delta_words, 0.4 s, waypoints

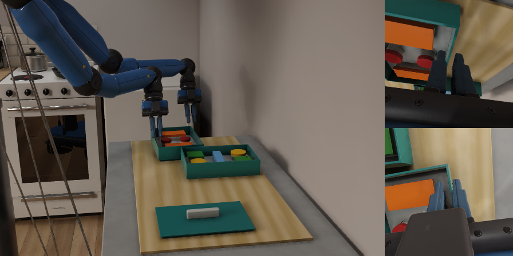R -134 524 1695, 9 90 -43, -98 0 -20, 13. L -7 525 1893, 9 90 -43, 98 0 20, 13. Base. Camera 627, 0 28 96, 100 1 0

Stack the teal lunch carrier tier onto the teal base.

R down 40 away 2 tipaway 0 L right 3 down 40 away 2 tipaway 0 B500500500
